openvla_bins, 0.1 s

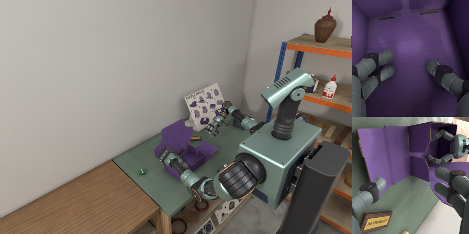R 245 121 1506, -55 82 -14, -47 -45 -76, 65, tips 0 -42 145, 12 40 147, -12 41 147. L 65 302 1412, 52 37 77, 59 50 -64, 43, tips 0 30 145, 12 -30 146, -12 -29 147. Base. Camera 1008, -4 -86 -51

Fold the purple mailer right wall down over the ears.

128 128 128 128 128 128 133 128 128 128 128 128 128 128 128 128 128 128 128 128 128 128 87 128 128 128 128 128 128 128 128 128 128 128 128
